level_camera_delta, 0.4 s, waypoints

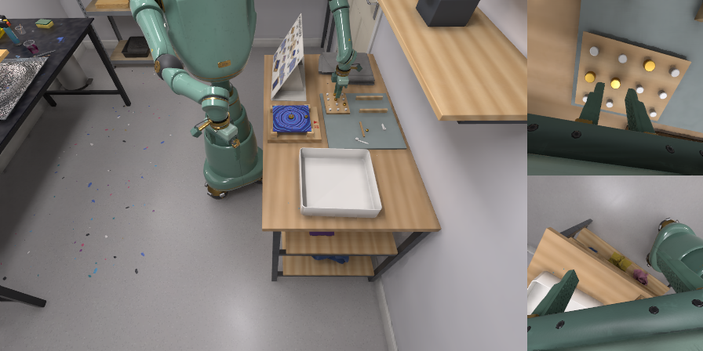R -149 739 644, 0 100 0, -76 0 64, 110. L 367 933 1181, 0 100 1, 2 1 -100, 30. Base. Camera 1797, -1 82 58, 100 2 0

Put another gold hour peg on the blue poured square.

R500499500500501500500 L502510500500500500500 B500500499
